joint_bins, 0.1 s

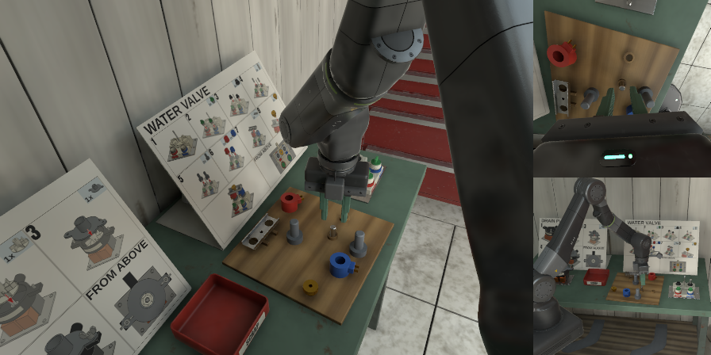R joints 5 51 84 0 45 35, 576 -114 72, 1 0 -100, -65 -76 0, 27. Torso joints 472. Camera 137 208 596, 73 -30 -62, -44 -90 -7

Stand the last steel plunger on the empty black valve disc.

128 129 129 128 126 128 64 128
